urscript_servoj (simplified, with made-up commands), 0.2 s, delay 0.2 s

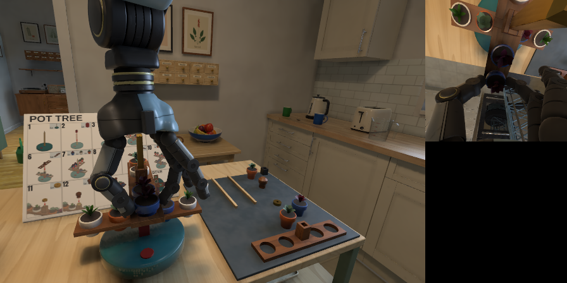R joints -47 36 -29 104 23 52 101, 605 277 193, -11 -2 -99, -8 -100 3, 39, tips 0 -33 176, 30 96 176, 0 29 178, -30 95 176. Torso joints 615. Camera 285 389 399, 75 -59 -29, -60 -80 5
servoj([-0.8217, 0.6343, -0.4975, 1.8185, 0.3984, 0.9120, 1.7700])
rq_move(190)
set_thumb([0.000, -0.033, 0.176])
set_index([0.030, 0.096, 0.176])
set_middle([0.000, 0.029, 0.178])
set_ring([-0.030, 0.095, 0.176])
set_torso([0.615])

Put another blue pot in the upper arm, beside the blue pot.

servoj([-0.8175, 0.6427, -0.4916, 1.8246, 0.4051, 0.8957, 1.7643])
rq_move(215)
set_thumb([0.000, -0.027, 0.175])
set_index([0.030, 0.101, 0.173])
set_middle([0.000, 0.022, 0.176])
set_ring([-0.030, 0.102, 0.173])
